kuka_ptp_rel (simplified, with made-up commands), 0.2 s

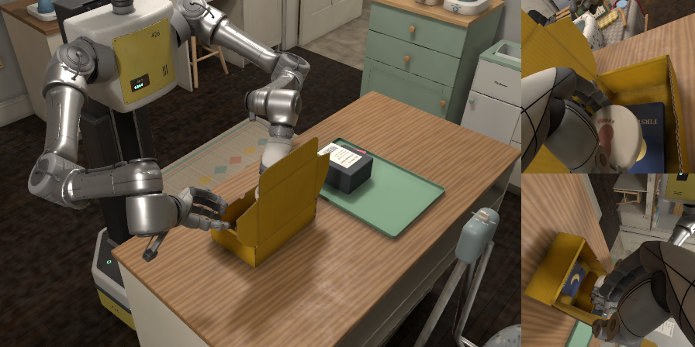R joints 53 52 -14 70 116 -104 -140, 704 -317 1039, 49 66 -57, -85 51 -14, 32, tips 15 27 134, 25 74 135, 6 75 135, -12 76 132. L joints 67 25 -54 94 64 -67 10, 667 -90 954, 0 -1 -100, -44 90 -1, 85, tips 10 -1 134, 25 -100 136, 7 -103 135, -11 -99 131. Torso joints 702. Base. Camera 1294 -911 1822, -49 61 -62, 79 62 -1

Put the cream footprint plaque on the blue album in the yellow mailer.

R: PTP_REL {A1 0.02, A2 -0.02, A3 -0.03, A4 0.08, A5 -0.02, A6 0.04, A7 0.08}
L: PTP_REL {A1 -0.93, A2 -3.59, A3 -2.02, A4 -3.55, A5 -2.83, A6 2.33, A7 -0.03}
L: GRIP(70.0)
L: SET_thumb({thumb_x -1.0, thumb_y 0.1, thumb_z 0.0})
